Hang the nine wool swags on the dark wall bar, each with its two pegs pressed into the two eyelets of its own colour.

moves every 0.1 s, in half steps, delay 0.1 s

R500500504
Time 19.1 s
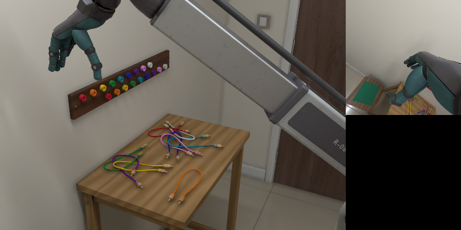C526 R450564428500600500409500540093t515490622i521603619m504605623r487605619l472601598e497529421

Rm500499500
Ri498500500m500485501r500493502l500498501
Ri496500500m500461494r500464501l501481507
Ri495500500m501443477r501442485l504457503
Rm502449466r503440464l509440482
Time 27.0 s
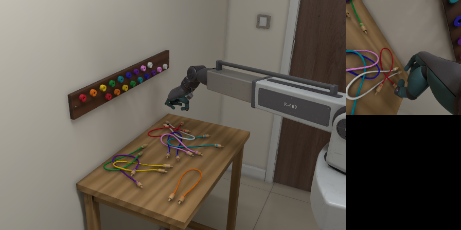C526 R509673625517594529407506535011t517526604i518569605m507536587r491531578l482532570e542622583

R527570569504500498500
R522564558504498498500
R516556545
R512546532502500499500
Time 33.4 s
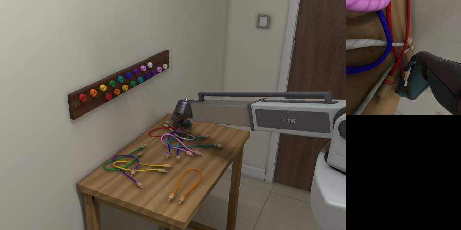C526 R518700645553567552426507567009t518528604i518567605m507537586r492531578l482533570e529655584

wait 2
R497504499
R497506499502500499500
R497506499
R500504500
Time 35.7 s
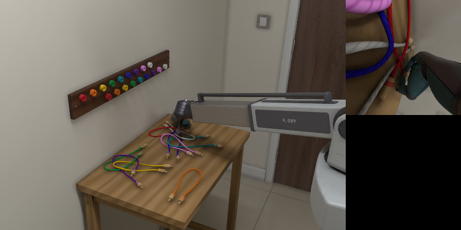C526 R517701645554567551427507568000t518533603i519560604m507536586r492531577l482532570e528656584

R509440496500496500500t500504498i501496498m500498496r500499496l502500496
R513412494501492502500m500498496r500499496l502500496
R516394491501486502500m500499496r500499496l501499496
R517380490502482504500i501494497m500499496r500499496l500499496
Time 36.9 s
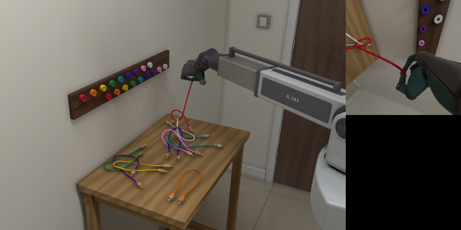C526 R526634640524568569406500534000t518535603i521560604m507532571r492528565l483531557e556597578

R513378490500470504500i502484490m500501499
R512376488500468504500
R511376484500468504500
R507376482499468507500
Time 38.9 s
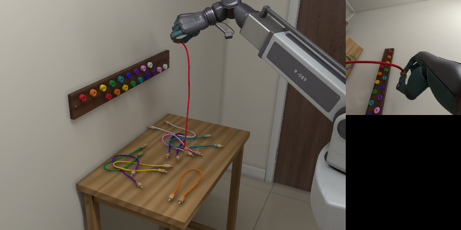C526 R501581558439569539432480430000t518535604i519560604m507533570r492529564l483531556e562561541

R441534388494474501500
R436544397494476501500
R430556413494476501500
R426578456494478501500
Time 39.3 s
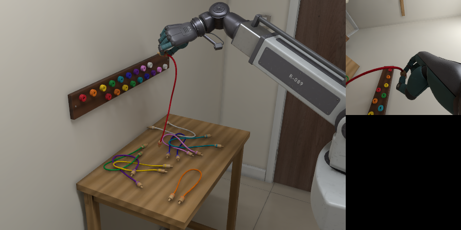C526 R490586537433569527444477420000t518535604i519560604m507533570r492529564l483531556e554566532

R425594503496480500500
R427602542496486500500
R434598562497494499500
R438586572
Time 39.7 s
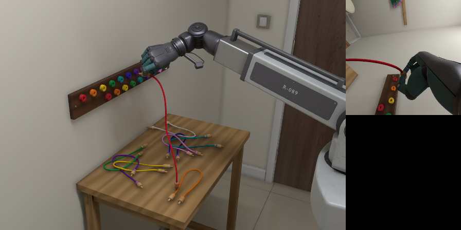C526 R475603534429569516456474414000t518535604i519560604m507533570r492529564l483531556e540580536

R440572573
R443558569
R446544561
R452530550
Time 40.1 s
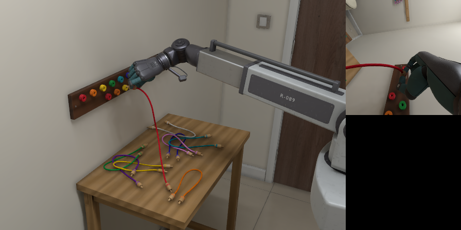C526 R462619549429569515456474414000t518535604i519560604m507533570r492529564l483531556e527593551

R459522540
R467514530t501514491i503486492r500500498
R477508521t501510494i502490495l501500500
R487504510t500507496i501493497
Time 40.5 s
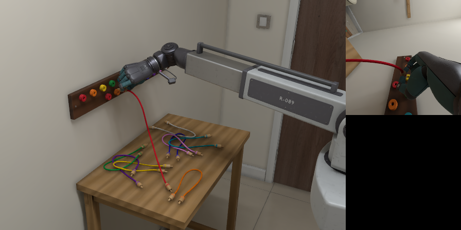C526 R453624558429569515456474414000t518535604i519560604m507533570r492529564l483531556e518597559

hold
hold
Ri502491495l500500501
hold
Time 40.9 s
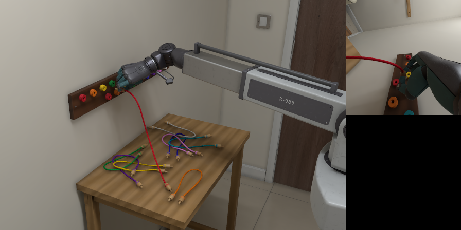C526 R452625559430569515456474414000t518535604i518560605m507533570r493529564l483531556e517597561

hold
hold
hold
hold
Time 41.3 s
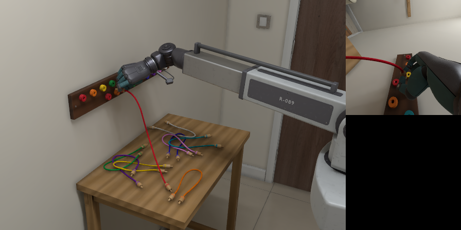C526 R452625559430569516456474414000t518535604i519560605m507533570r493529563l483531556e517597560

hold
R494512501501504502500
R487522501502508504500
R485528500503510503500
R485528500503510503500
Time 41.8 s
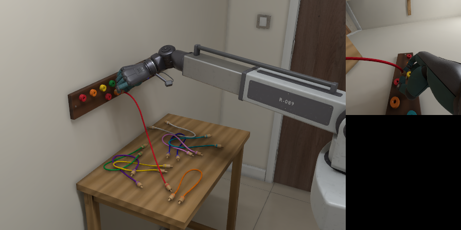C526 R450628559429568519453474416000t518535604i519560605m507533570r493529563l483531556e516601558

R485530500502510504500
R485528500502510504500
R484518503
R485506507
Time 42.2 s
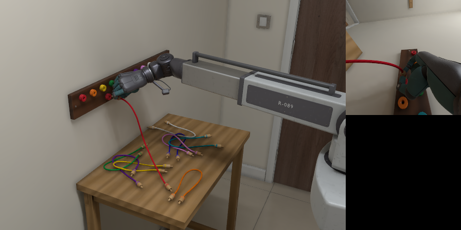C526 R447633559429566524448474418000t518535604i519560605m507533570r493529563l483531556e515605556

R486500508
R490500507
R492500506
R494500505t500509495i501490495r499500499
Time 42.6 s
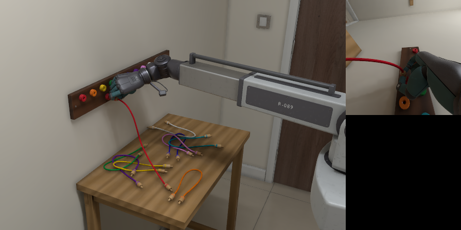C526 R445633560429566525448474419000t518535604i519560604m507533570r493529563l483531556e513606557

R494500505t501511494i502489494
Rt500512493i502487493
Rt501514492i503486492
Rt501516490i500485490
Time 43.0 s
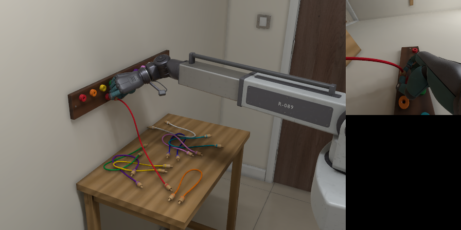C526 R444633561429566525448474419000t519535604i522560604m507533570r492529563l483531556e512606557

Ri498485490
R493500503501502502500
R489502505t502517489
hold
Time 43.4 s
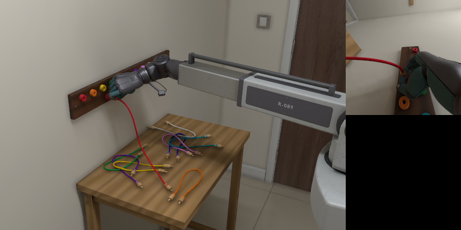C526 R444633561429566525448474419000t518535605i519559604m507533570r492529563l483531556e512606557

hold
hold
R485504511t501520486i504483489l501500501
R481504515t503528477i506476480m500500501
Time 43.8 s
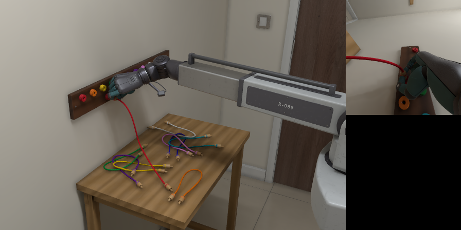C526 R444633561429565526447474419000t519535605i519559603m507533570r492529563l483531556e512606557

R477504517t503529476i506476480
R479504516t502528477i506475478
R479504516m500500499
R477506517
